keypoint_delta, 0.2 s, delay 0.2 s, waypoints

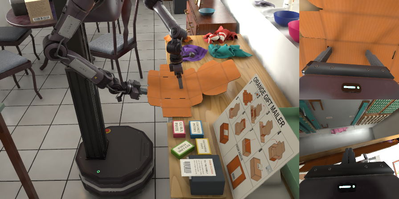R -36 816 1246, 83 44 33, -29 -17 94, 0. L 140 803 1332, 17 99 0, -1 0 -100, 110. Base. Camera 1560, -2 57 82, 100 4 0

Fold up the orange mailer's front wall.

R496490519501502496498500505 L501506501500501496500501505 B500500500
